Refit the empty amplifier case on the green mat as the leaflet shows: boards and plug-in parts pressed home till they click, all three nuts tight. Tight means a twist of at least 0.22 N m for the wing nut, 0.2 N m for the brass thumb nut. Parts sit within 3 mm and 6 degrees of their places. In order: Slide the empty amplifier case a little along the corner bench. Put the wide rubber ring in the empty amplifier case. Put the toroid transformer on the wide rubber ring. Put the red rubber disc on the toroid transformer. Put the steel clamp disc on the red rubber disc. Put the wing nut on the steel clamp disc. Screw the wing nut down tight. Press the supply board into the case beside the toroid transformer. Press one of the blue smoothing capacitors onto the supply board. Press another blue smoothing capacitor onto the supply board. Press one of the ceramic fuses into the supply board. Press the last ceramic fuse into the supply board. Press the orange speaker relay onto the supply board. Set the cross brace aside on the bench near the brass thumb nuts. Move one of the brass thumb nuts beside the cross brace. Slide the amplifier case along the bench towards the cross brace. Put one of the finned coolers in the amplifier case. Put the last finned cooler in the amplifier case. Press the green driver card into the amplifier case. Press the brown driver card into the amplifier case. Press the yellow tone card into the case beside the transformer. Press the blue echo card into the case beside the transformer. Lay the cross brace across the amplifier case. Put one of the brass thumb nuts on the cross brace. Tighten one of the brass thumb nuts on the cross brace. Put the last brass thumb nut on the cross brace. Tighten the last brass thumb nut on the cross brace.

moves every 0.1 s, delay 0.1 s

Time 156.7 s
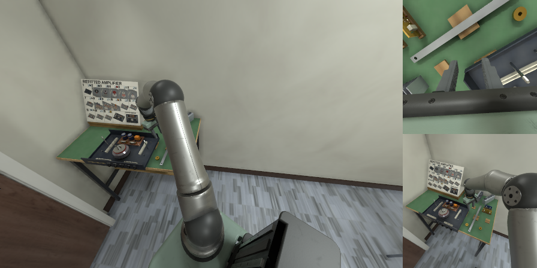C544 R437651401516599496447505415038e476553340

R515500522497483493500
R516500522497483493500
R516500522497483493500
R516499522497483493500
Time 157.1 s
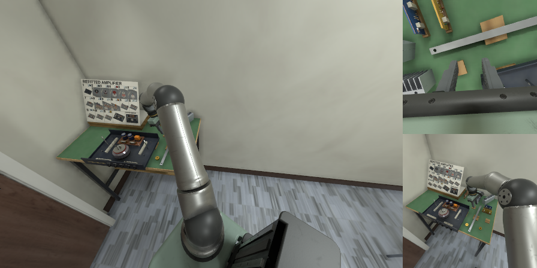C544 R444651411527596496472504404038e475559345

R516499522497483494500
R515499523498483494500
R515500523499483493500
R515499523501483493500
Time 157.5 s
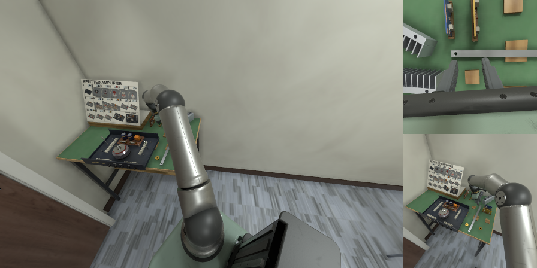C544 R451650421537593501498502400038e474565349

R515499524503483493500e503505504
R515499524504484493500
R515500524503484493500
R515499525503483493500
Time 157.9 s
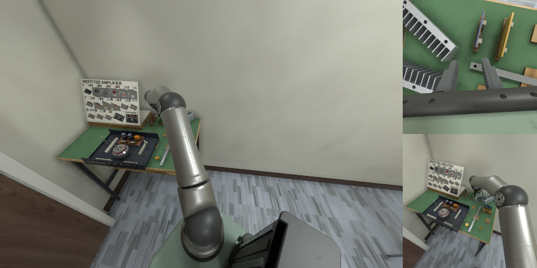C544 R457650430544589512521503402038e475566350

R514499525504482494500
R514499524504483494500
R514498524504483493500
R514499525504483493500
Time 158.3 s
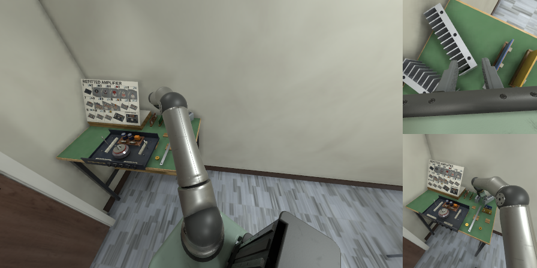C544 R463649441547583529546505411038e476566351

R513499524504483494500
R513499524503483494500
R513499524503484493500
R511505520503486494500
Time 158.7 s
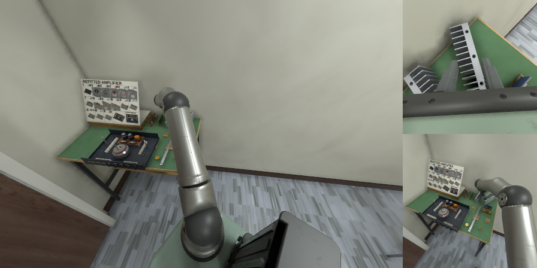C544 R469649452546577545568503426038e479566352

R508509515503489496500
R505507508502494498500
R501502503
hold
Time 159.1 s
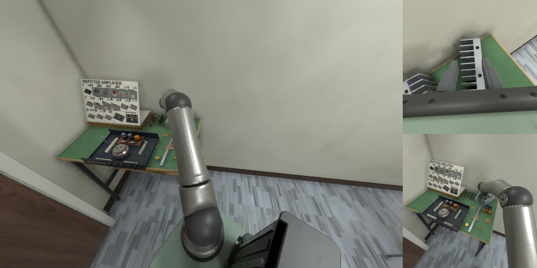C544 R473652459543572555579500438038e480568353

hold
R500500499500500500519
hold
hold
hold
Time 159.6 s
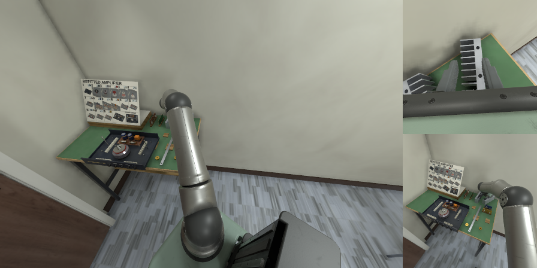C544 R473652459543572555579500439038e480567353

hold
hold
R500502500
R500512498
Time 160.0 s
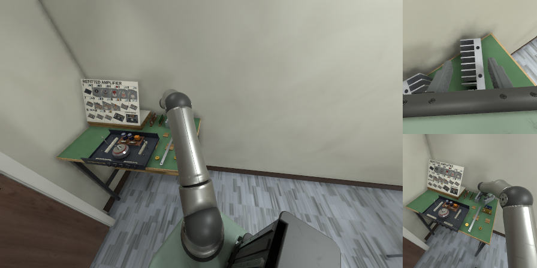C544 R473652459543572555579500439057e480567353

R500522496
R500526497
R500523499
R500514499
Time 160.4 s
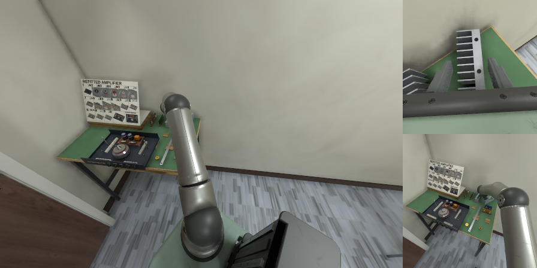C544 R473661457543572555579500438057e478572355

hold
R500500500
hold
R500500500500500500460
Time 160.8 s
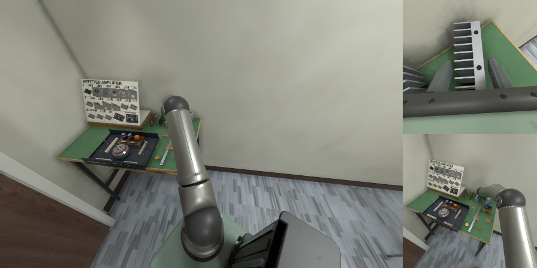C544 R473663457543572555579500439057e478572355

R500500500500500500460
R500500500500500500460
R500500500500500500490
R500498500500500500490
R500486500500500500490e507493499
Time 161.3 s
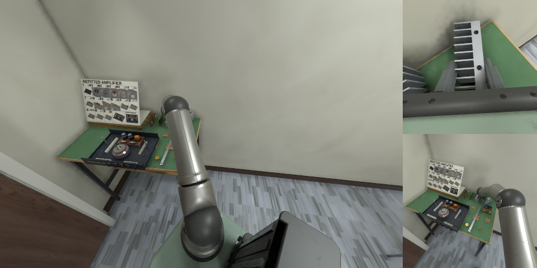C544 R473663457543572555579500438041e478572355

R500473500e509486495
R501465500
R499465500
R497464499
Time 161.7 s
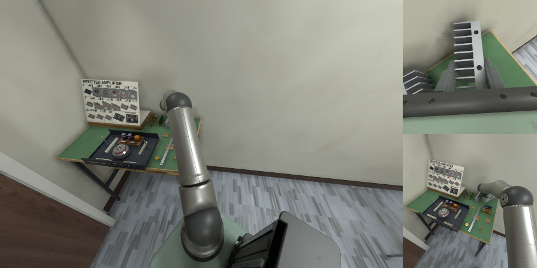C544 R473652457543572555579500439041e481568353

R494464497
R485466493500498500500
R475470488500497500500
R464480483500496500500
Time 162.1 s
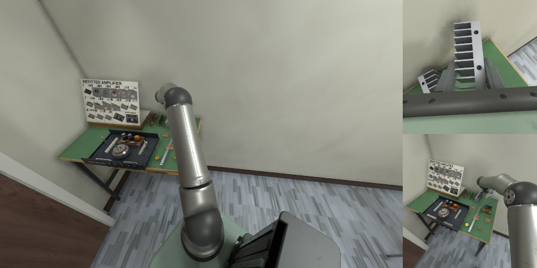C544 R468638455541572555580500440041e481561348

R456490480500495500500
R454496478500494500500
R453498477500494500500
R452499477500495499500
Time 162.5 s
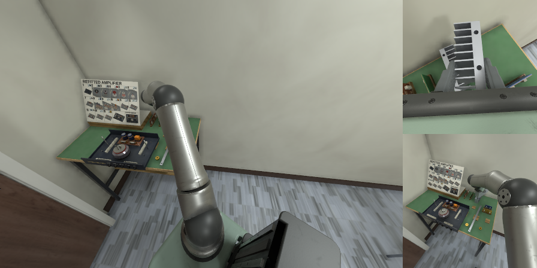C544 R449634446537572559585500447041e475556343

R451499478500495499500e483502493
R452499477500494500500
R454500477500494500500
R452499477500494500500
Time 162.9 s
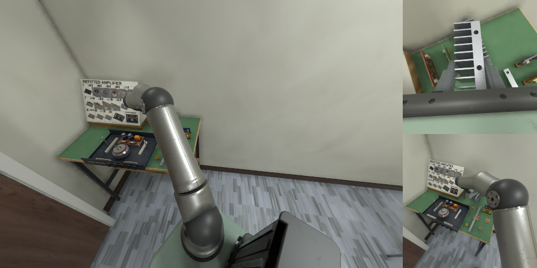C544 R428634436532572561589500454041e467557339

R452499478500494500500
R452499477500494500500
R452499477500494500500
R452499477500494500500
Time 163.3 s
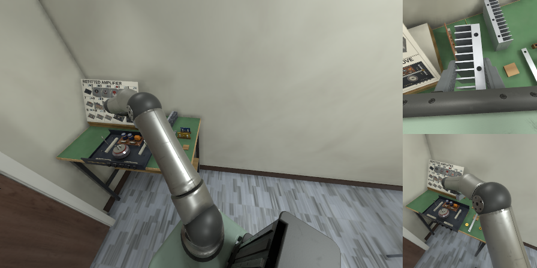C544 R404634426526572564593500463041e455560335

R453499477500495500500
R452499477500495500500
R452499477500494500500
R452499477500494500500e478518493
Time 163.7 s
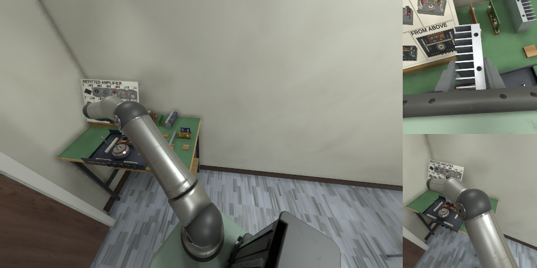C544 R383634416520572566596499471041e445566331

R452499477500494500500
R453500478500494500500
R452499477501494500500
R453498477501494500500
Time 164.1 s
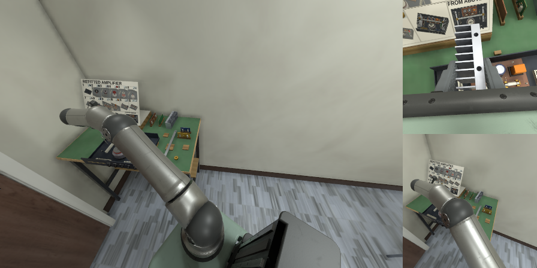C544 R361634406515572567598499480041e433577327

R455500478500494500500
R465505483500496500500
R477509489501497500500
R489506496
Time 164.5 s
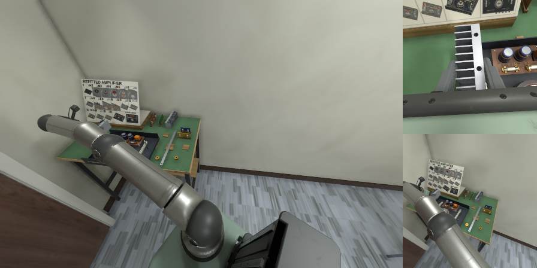C544 R347636399511573568599499486041e424589321

hold
hold
hold
R500499499
R499499499
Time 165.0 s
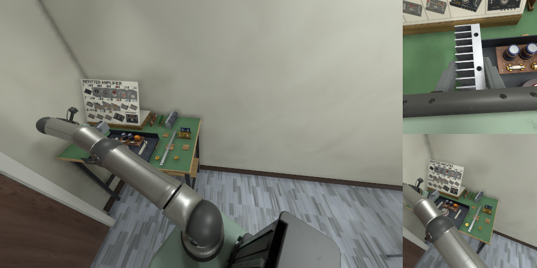C544 R345637398510572569599499487041e422593320

R499502500
R500505500
hold
hold
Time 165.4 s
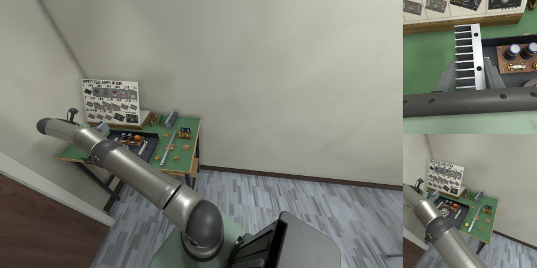C544 R345638398510572569599499487041e421594320

R500498500499500499500
R500499500
hold
hold
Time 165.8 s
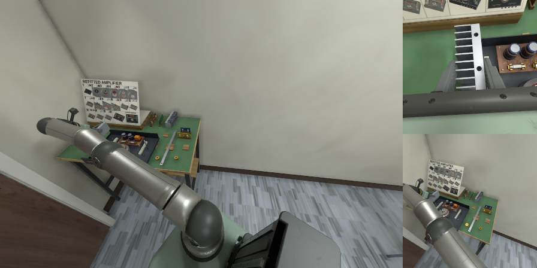C544 R345639398510573568599498487041e421597320

R500511499
R501523499
R501529500
R501527499
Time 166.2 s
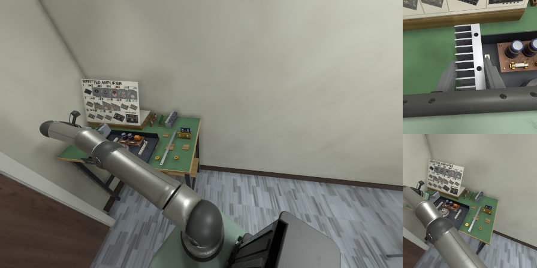C544 R345645398510572568599499487041e421597321

R500525499
R500520500
R500514500
R501509500
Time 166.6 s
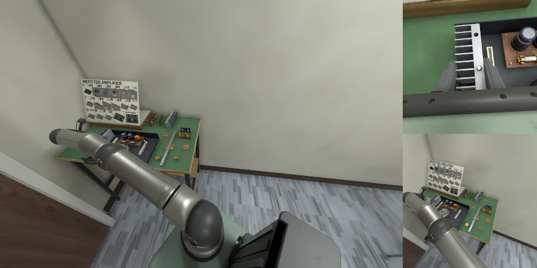C544 R345656398510573568599498487041e420601321

R501504499
hold
hold
R500500500500500500516
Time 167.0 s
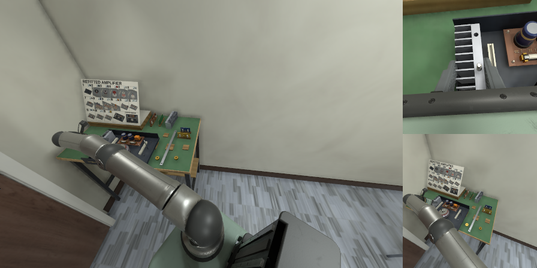C544 R345658398510572568599499487041e420601321

hold
hold
hold
R500491500
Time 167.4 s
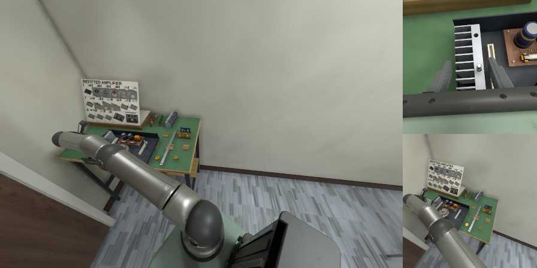C544 R345658398510572569599499487057e420601321

R500475500
R507466503499500500500
R517471509497501501500
R529481518495501501500e526464522
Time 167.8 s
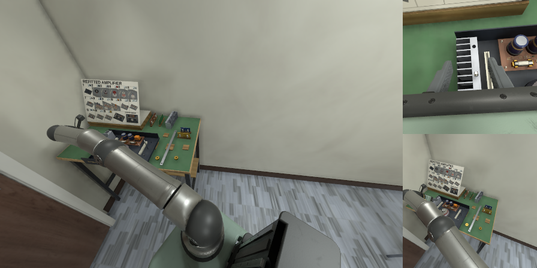C544 R347647399510573568599499486057e422596322

R539493524493501501500
R545499527492501501500
R546501527492501501500
R546501527492502502500
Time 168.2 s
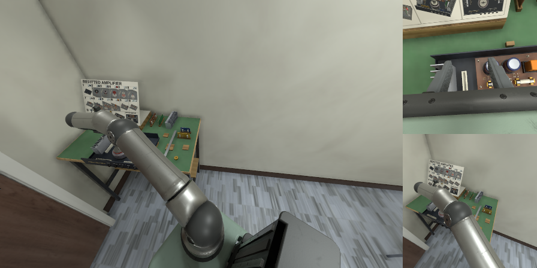C544 R364644410510580560599499485057e435581332

R547501527492502502500
R546501527492501501500
R546501527492501501500
R546502527492501501500
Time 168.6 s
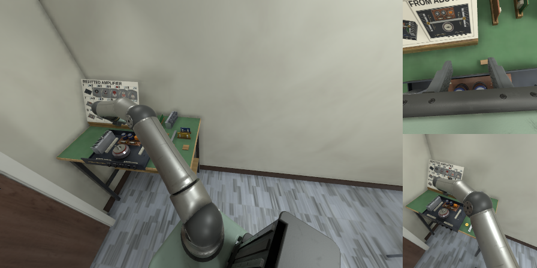C544 R385645422509586550599499483057e450573341

R546501527492501502500
R545501527492501502500
R546501528492501501500
R545501527492502501500e528511518
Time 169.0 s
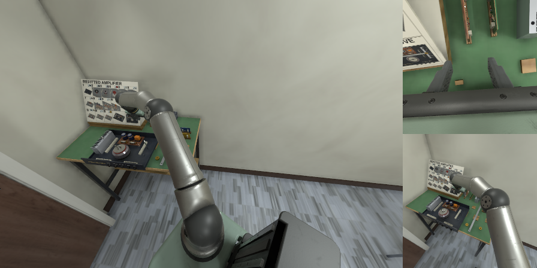C544 R408645435507592537598500481057e466572350

R546501527492502502500
R546500527492501502500
R545500527493501502500
R545502527493501502500
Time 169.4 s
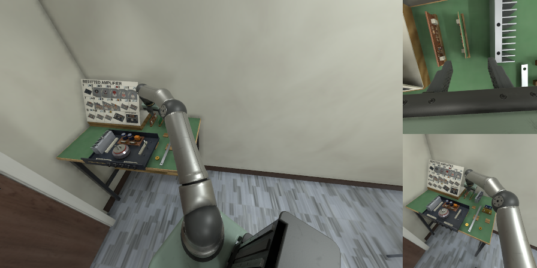C544 R428645447505596526598500479057e477579358

R545503527493501501500
R536510522494501501500
R522521513496501501500
R510521506
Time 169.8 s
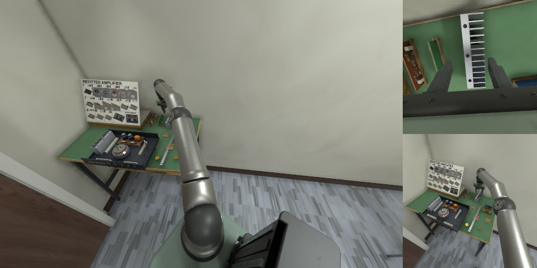C544 R444650456503598517597501478057e479592363

R503510502
hold
hold
hold
R500512500
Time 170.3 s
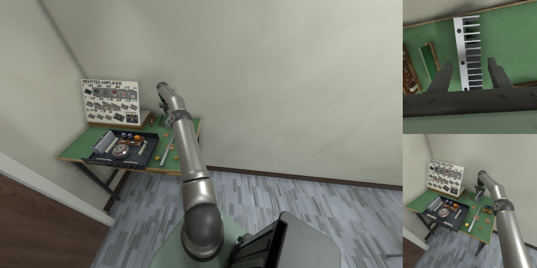C544 R445653456503598517597501478057e480593364

R501524501
R501528501
R500523500
R500513500
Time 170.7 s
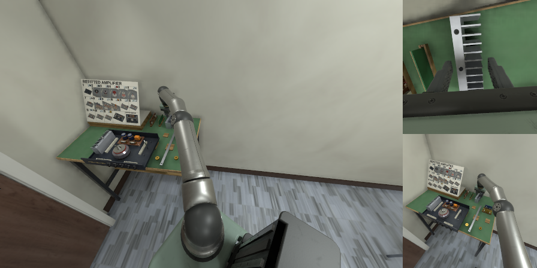C544 R445662456504598517597500478057e480597365

R500504500
hold
hold
R500500500499500500460
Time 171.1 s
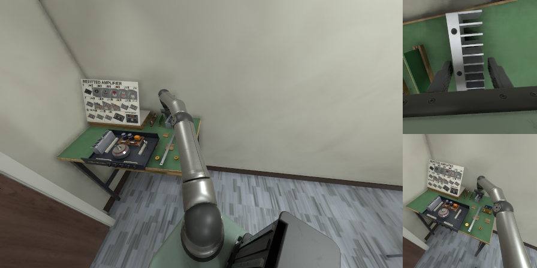C544 R445665456504598517597500478057e481597365

R500500500499500500460
R500500500500500500460
R500500500500500500490
R500500500500500500490
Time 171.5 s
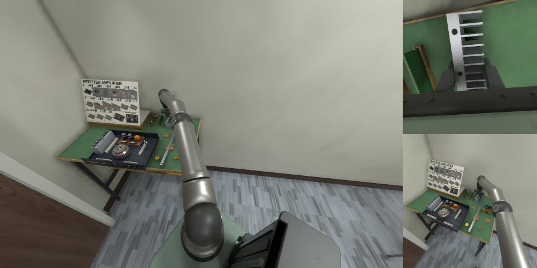C544 R445665456504599516597500478041e480598365

R500500500500500500490
R500498500
R500486500
R500471500
R500463500
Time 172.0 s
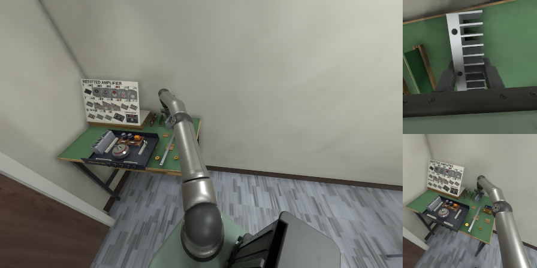C544 R445661456504599516597500477041e479596364

R500462499
R499463496
R497462492
R493465483
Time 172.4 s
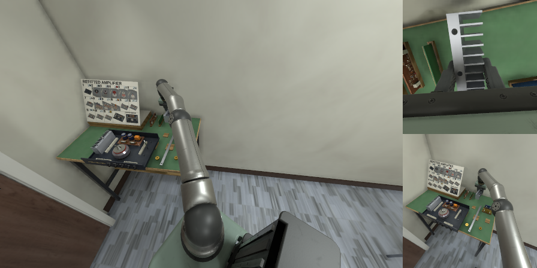C544 R445647456504599516597500477041e478592363

R490470472500499500500e520452487
R486480460500498500500e525448482
R483491451500498500500
R482497447500498500500
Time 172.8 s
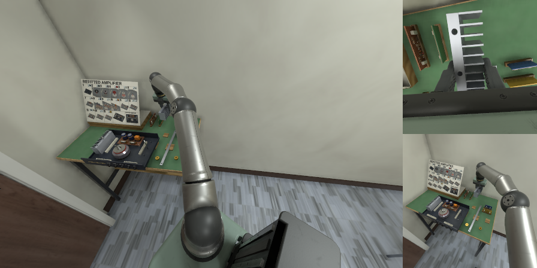C544 R440635444504599517598500479041e485573357

R483498447499498500500
R482499447499498500500
R482499447499498500500
R482498447500498500500
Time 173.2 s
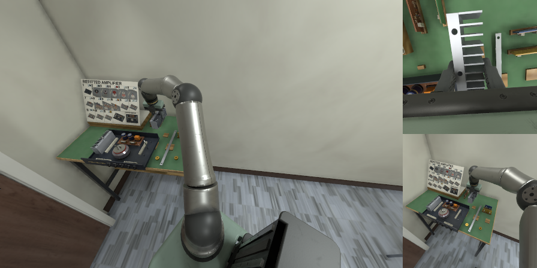C544 R432635421503598517598500482041e490555346

R482498448500498499500
R482499448499498499500
R483500450499498500500e498484481
R487504461
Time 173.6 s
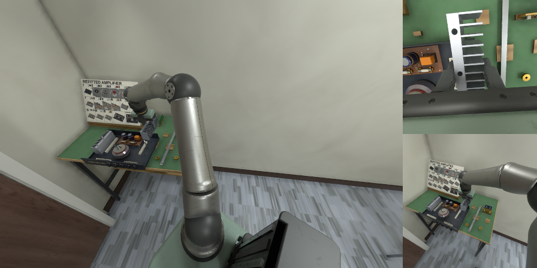C544 R424635398504598517599499485041e488545335

R491508474500499500500
R495507487
hold
hold
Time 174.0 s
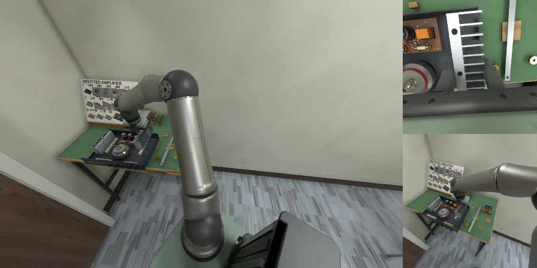C544 R420638385504598517599499486041e487542331

hold
R500502501
R499505501499500501500
R499506501
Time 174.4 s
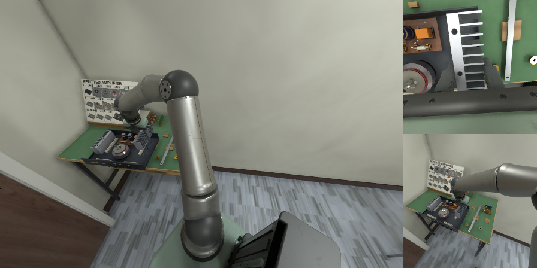C544 R420638386503598517599499486041e487542331

R500505500
R500503500
hold
hold
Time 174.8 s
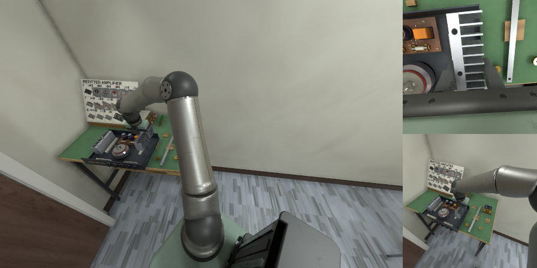C544 R419641386503599516599500486041e487543333

R500511500
R501523500
R501528500
R500527500
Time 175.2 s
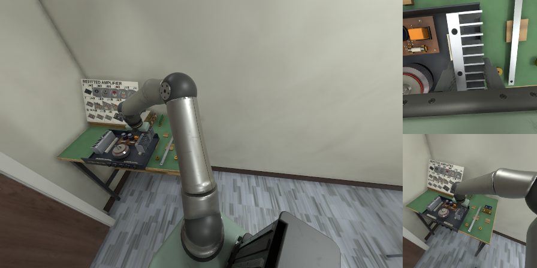C544 R420648386503599516599499486041e485546336

R500525500
R501521500
R501514500
R500509500
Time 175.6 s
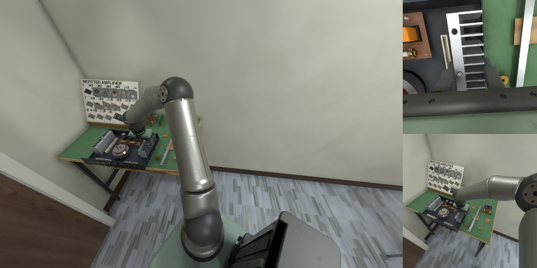C544 R420658386503599516599499486041e483549338

hold
R500500500
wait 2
R500501500500500500514
R500501500500500500510
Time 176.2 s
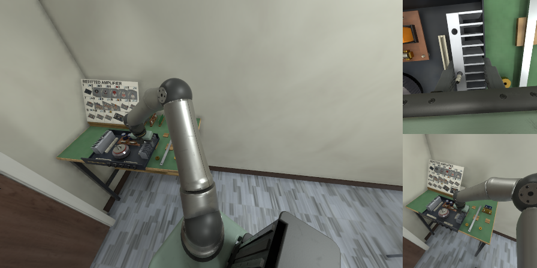C544 R420660386503599516599499486041e482550339

hold
hold
R500491500
R500476500
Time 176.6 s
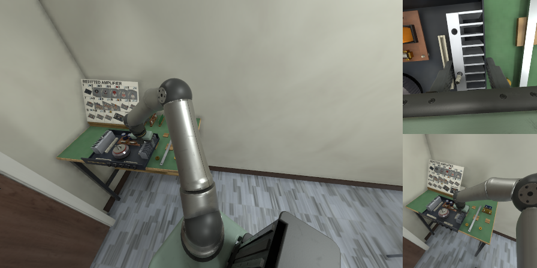C544 R420660386503599516599499486051e482550339

R501467505
R501469515501500500500
R501479528502500500500
R501491541503500500500
